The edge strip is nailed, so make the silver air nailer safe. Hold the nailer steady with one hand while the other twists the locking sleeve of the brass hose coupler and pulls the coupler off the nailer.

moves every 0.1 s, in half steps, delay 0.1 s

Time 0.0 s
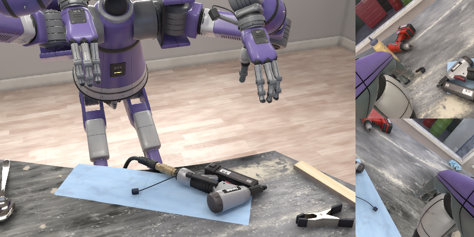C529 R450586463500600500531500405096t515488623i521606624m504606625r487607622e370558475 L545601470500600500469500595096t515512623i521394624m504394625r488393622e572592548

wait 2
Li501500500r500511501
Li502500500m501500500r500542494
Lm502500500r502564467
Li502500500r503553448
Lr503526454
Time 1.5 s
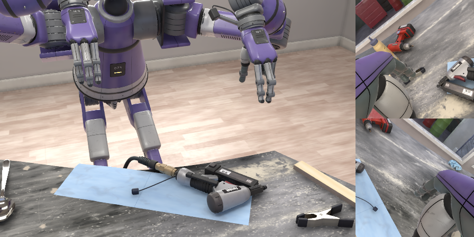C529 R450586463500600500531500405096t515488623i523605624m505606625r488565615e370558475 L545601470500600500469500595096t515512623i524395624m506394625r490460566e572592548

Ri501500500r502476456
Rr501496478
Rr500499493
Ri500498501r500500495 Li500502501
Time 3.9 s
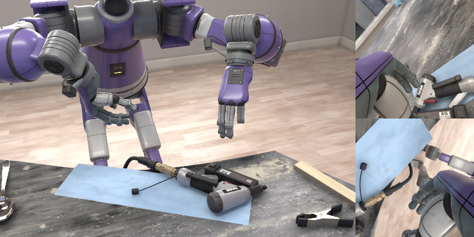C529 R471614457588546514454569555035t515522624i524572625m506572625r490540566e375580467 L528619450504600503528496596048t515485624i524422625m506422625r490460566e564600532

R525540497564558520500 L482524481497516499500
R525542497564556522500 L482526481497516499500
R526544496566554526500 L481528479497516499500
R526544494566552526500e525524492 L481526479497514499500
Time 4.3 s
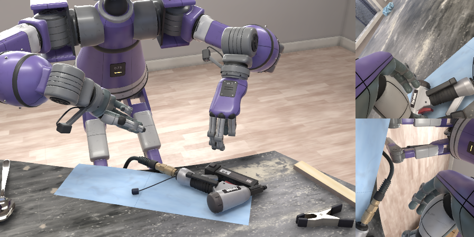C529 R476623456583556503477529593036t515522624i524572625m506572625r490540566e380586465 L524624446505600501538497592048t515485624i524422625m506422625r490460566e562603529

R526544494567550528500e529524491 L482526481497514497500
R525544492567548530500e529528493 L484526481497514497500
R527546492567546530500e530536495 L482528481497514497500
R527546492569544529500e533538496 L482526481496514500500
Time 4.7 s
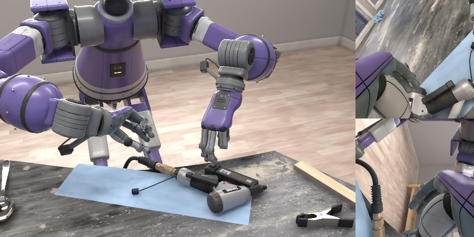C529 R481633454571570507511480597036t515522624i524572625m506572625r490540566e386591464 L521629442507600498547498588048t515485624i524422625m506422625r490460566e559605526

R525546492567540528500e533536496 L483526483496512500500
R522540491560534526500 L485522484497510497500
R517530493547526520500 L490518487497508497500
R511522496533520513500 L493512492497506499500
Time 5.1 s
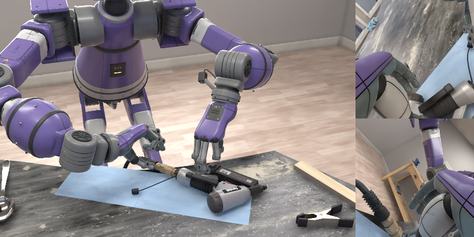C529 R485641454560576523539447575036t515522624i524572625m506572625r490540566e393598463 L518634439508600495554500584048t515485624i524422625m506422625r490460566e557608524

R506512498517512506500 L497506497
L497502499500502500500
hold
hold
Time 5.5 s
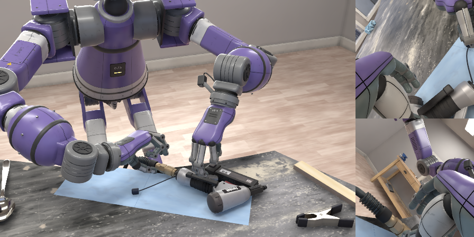C529 R486643453560576526545442568036t515522624i524572625m506572625r490540566e393600463 L517635438508600495556500583048t515485624i524422625m506422625r490460566e557608524

L502502499t500499500i500501500
R504502499t500503500i500499500m500499500 L503508501t500497500i500502500m500501500r500500499
R510508498t501512498i500495499m500495499r500500498 L503518501t500492499i500504499m500503499r500500498
R517514500t500503500i500499500m500499500r500500499 L504532500t500499500i500501500m500501500r500501500
R522518500t501511497i500495499m500494498r500500498 L504540500t500502500r500500501
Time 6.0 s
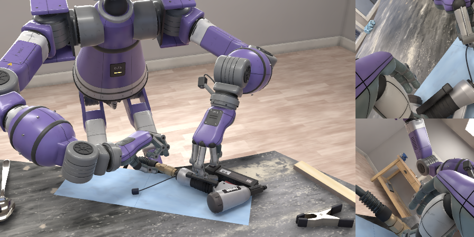C529 R487644453560576525544442569027t515528624i524569625m506570625r490540565e395601463 L517637438508600495556500583041t515480624i524424625m506423625r490460565e557610525

R522520500t500495501i500501501m500501501r500500501 L504540500r500500501
R519520504 L503536501
R514518503 L502532499
R510516505 L500528500
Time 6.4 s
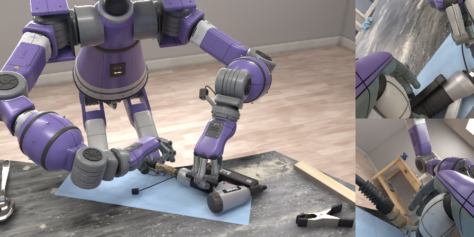C529 R491648454560576525544442569029t515526624i524570625m506570625r490540566e399603463 L518645438508600495556500583045t515483624i524423625m506423625r490460566e556613526

R508516503 L500526500
R508514503 L501526502
R505510502 L503520501
R503508503t500499500 L502512499
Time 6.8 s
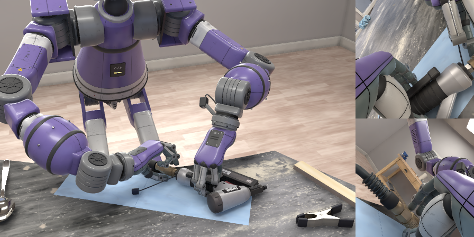C529 R493651454560576525544442569030t515525624i524570626m506570626r490540566e401605464 L518651438508600495556500583045t515484624i524423625m506423625r490460566e556616527

hold
R503506501t500497501
Rt501496501 L500502500
Rt501495501
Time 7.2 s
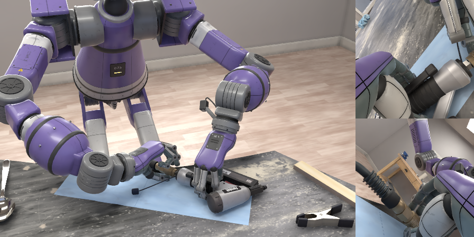C529 R493651454560576525545443569028t514527624i524570626m506570626r490540566e401605464 L518652438508600495556500583045t515484624i524423625m506423625r490460566e556616527

Rt501494501
Rt501493501
Rt501501501i500494500m500495500 Lt500495500i500505500m500504500
R500504500501500502500t501502501
Rt501503501i500494500m500494500 Lt500495500i500505500m500504500
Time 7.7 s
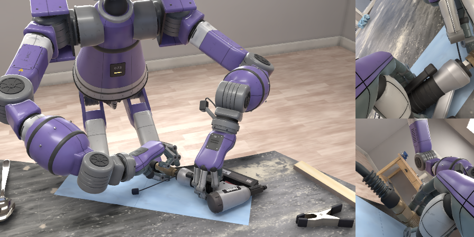C529 R493651454559576525545443569023t514528624i524566626m506567626r490540566e401605464 L518652438508600495556500583039t515481624i524427625m506426625r490460566e556616527

Rt501504501i500494500m500494500 Lt500496500i500505500m500504500
Rt501498500i500499500m500494500 Lt500496500i500505500m500504500
Rt501509497i499494498m500495498 Lt500496500i500505500m500504500
Rt503527490i498485495m500486494r500500497 Lt500501500i500505500m500504500
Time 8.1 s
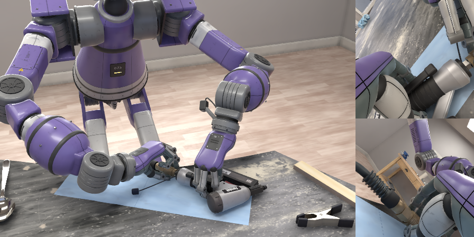C529 R493651454559577525545443569019t514529625i524563626m506563626r490540566e401605464 L518652438508600495556500583031t515477625i524432626m506430625r490460566e556616527

Rt505541481i497478491m499480489 Li500501500m500504500
Rt506543479i496477491m499478489r500500497 Lm500504501
Rr500500497 Lt500498500i500503499m501500500
Rt506539481i497478491m500480490 Lt501482496i499510497m500507497r500500498
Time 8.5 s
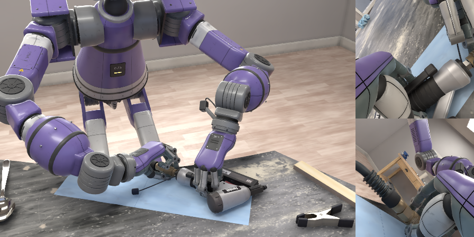C529 R493652454559577525545443569016t513532624i520562626m504563626r490541563e401605464 L518652438508599494556500583031t515479624i524433626m506433626r490460566e556616527

Rt507540480m501479490r500500497 Lt503466489i498518494m499514493r500500497
Rt507541478i499476490m500478489r500501497 Lt505458482i496523492m499520491
Ri495477490 Lr500500497
R499502503493500505500r500501497 L500500500i496524492r500500497
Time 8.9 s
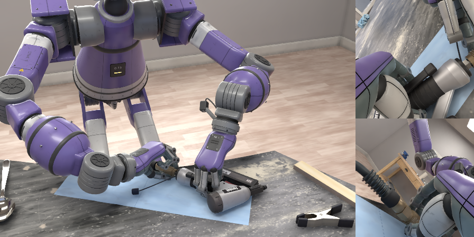C529 R493651454559577525545443568016t514532624i521562626m510562625r490541559e401605464 L518652438508600495556500583025t515474624i523434625m507434625r490460563e556616528

R502500506479500512500 L500504500t505460482
R503500507469498521500 L500506500i498524491r500500497
R501498508466498522500t506541478i495478491m494478489r500501499
R503498507466500522500 Li499522491r500499497
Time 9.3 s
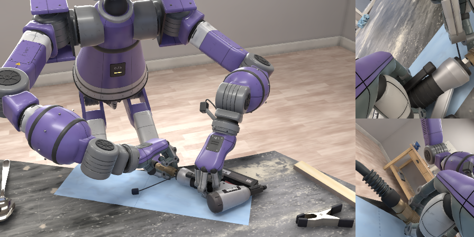C529 R493651454550586510551461577015t515531624i527561625m511562625r490542557e399597462 L518653438508599494556500583023t516473624i522436626m507435624r490459560e556616528

R503500507466500522500
R501500508466498524500t506542478i492481492r500501499
R503500507466498524500 Lt503461482r500499498
R503500507468500523500e530424501 Lt504458481i496523491m498520491
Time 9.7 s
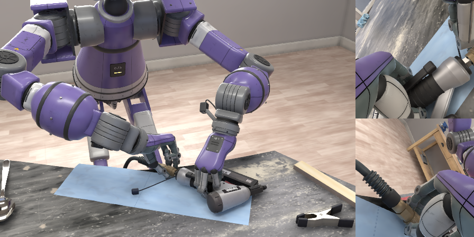C529 R493652455535593489555489583015t515531624i527560625m511562625r490543556e401584461 L519653438509599495555500583022t516473624i524437625m508435624r490458558e556616528

R503500507466500522500
R505500507466500522500t508542477
R505500507466500524500 Lt504458480i496524491m497521491r500500499
R505502507468500523500
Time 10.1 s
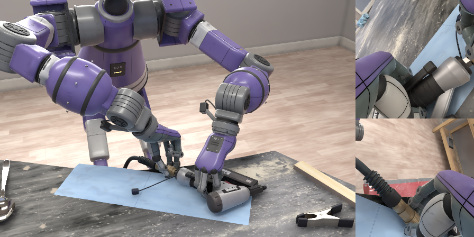C529 R494652455520592466555518582015t516531624i527560625m511562625r490543556e410568463 L519653438509599495555500583021t516473624i525437626m509436625r490457557e556616528

R505502507468500523500e567432528
R503502507466500524500e567444530 Lt504457480m497522490
R502504506466500524500e564454531
R501504504474500516500e550472523
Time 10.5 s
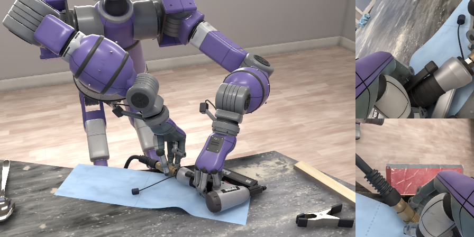C529 R494651456506583445549545574015t516532624i527560626m511562625r490543556e423555469 L519653438508599494555500584020t517473624i529438626m512437625r490457556e556616528

R502502499486502508500t505543478i493478491
R499502498t504539481i494480492m495480491r500499501
Rt501523492i497490496m495489496r500498504
Rt500503499i501502499m496500499r500497509
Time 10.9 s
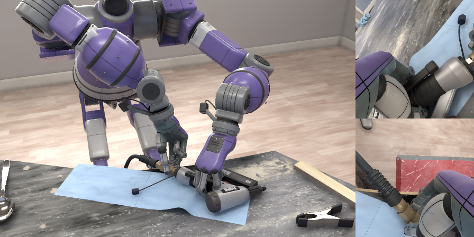C529 R494652456503580440548552571015t516531624i524560626m511562625r490542557e427553471 L519653438508600494555500584020t517473624i529438626m512437626r490457556e556616528

Rt499495500i500507500m496505500r500499507
Rt500495500i500508500m498505500r500499506 Lt504456479i491524490
Rt500495500i500507500m499505500r500500503
Ri500508501m499503500
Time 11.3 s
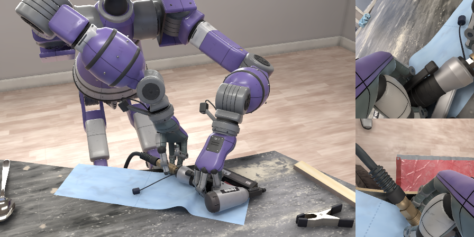C529 R494651456503580440548552571024t515527624i523564624m506568625r490540565e427553471 L518653438508600494555500584018t515472624i533441625m512437626r490457556e556617528

Rt500499500i501508501m499500500 Li487521492m493522489
R498502501504500499500t500497500i501512501m500502500e486512491
R495502504510502492500i501513501e462526478
R490502506516506485500i501513502e436540469 Lt506457479i497526489
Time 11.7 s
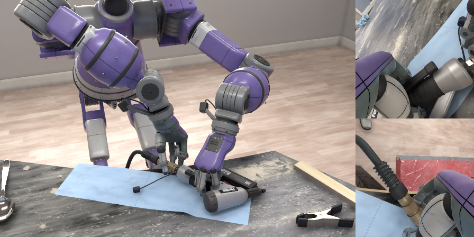C529 R493651456504581442550549572030t515524624i523567624m506570625r490541566e424555469 L518653439507600495556500583019t516471624i520437626m508437626r490457555e556617528

R483502507522508479500i501513502e416552466
R479504506527510475500i502512502e409556471 Lt504460482i499525490m497521490
R477504507528510472500e408558478 Lt504458481i493524490m496522490
R477504507528510472500e414562484 Lt505456479i491524490m495523489
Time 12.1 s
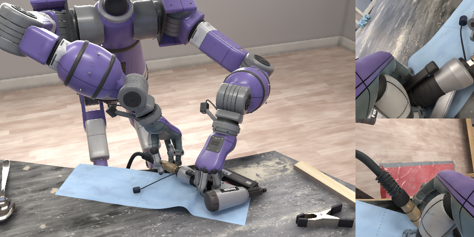C529 R490651458515588455561527574035t515523624i523573625m506572625r490541566e407565463 L518653438508600494555501583018t515472624i527439626m510437626r490457556e556617528

R478504509528510472500e417562491
R481504505525508475500i502504501 Li497526489
R484504504520508479500i501497500
R490500502512506487500i499492500m500498500
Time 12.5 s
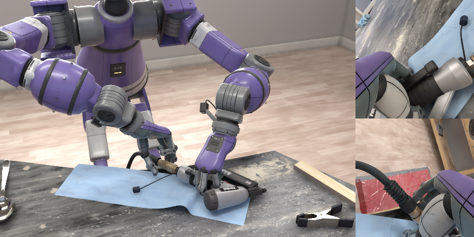C529 R487652460528591469568504573038t515523624i525579626m506572625r490541566e392577462 L518653438508600495555500583015t514469624i523439626m509439626r490457556e556617528

R496500500506502493500i499492499m500498500
R500500500
hold
hold
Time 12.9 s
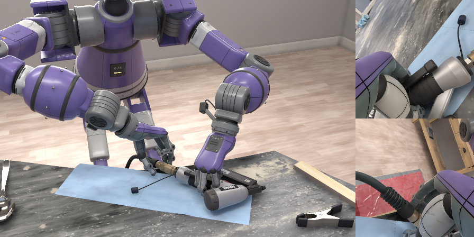C529 R487652460531591471569500572034t515523624i524572625m506571626r490541566e390579463 L518653438508600494556500583015t514469624i521439626m509439626r490457556e556617528

hold
Rm500498499
hold
hold
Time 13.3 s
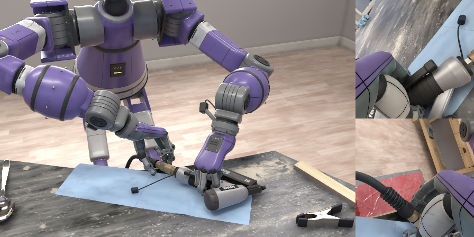C529 R487652460531591471569500572033t515523624i524571625m506571625r490541566e390579463 L518653438508600494556500583015t514469624i521439626m509439626r490457555e556617528

hold
hold
Rm501499500
hold
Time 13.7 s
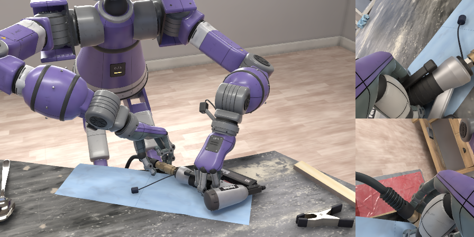C529 R487652460531591471569500572033t515523624i524571625m506570625r490541566e390579463 L518653438508600494556500583015t514469624i521439626m509439626r490457555e556617528

hold
hold
R500500506500508500500m499500500
R501500513500514500500t500502500i499498500
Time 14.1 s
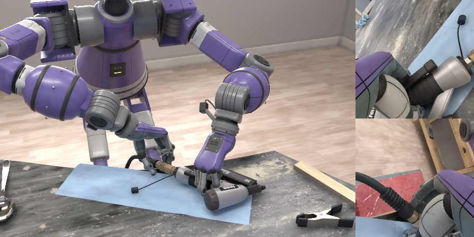C529 R487652460530591471570500571033t515523624i524571625m507570625r490541566e390578463 L518653438508600494556500583015t514469624i521439626m509439626r490457555e556617528

R500500511t500505500i499495500
hold
Rt500504500i500496500
Rt500504500i500496500
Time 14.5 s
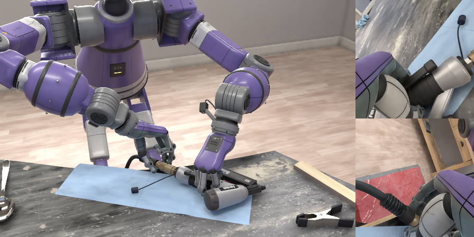C529 R486652461529591469573500568026t515528624i523567625m506570625r490541566e391575463 L518653438508600494556500583015t514469624i521439626m509439626r490457555e556617528

Rt500504500i500496500
Rt500504500i500496500
Rt500504500i500495500
Rt500504500i500496500
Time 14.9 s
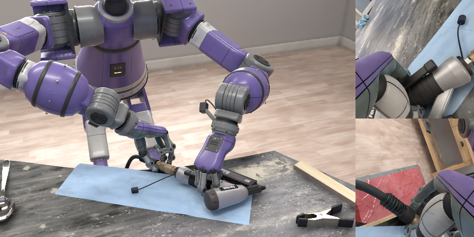C529 R486652461529591469573500568020t515532624i523562625m506570625r490541566e391575463 L518653438508600494556500583015t514469624i521439626m509439626r490457556e556617528

Rt500499500i500495500
Rt500507498i500497499m500497499
Rt502523491i498489496m500489496r500500498
Rt504531487i498487494m500485495r500500497
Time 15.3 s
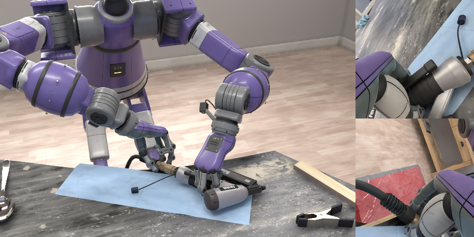C529 R486652461529591469573500568015t515534624i524560625m506568624r490541566e391575463 L518653438508600494556500583015t514469624i521439626m509439626r490457556e556617528

Ri497486494
R499500503i497485494r500500497
R490500508t504528487m499487495r500500497
R481498516i498484494m499486495
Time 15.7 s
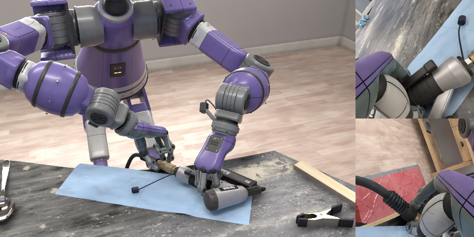C529 R486652462529591469573500568010t514538623i522558625m507566624r490541562e390575463 L518653438507600495556500583015t514469624i521439626m509439626r490457556e556617528

R468500528t506529486i498483493m499485494r500501497
R458498536t508524487i498485493m499485493
R454498537t509524487i498485493m499490495r500501497
R465494526t507524486i498486494m499490496
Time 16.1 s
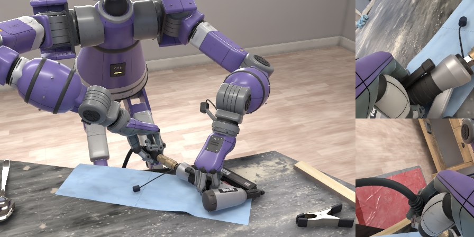C529 R479652467529591469573500568000t513550618i523551622m506558621r490542558e385571465 L518653439507600495556500583013t514468624i521439626m509439626r490457556e556617528

R481498516t505518490i497490496m499492497r500501497
Rt503513493i496496499m500493498
Rt502509496m500495499
Rr500501499
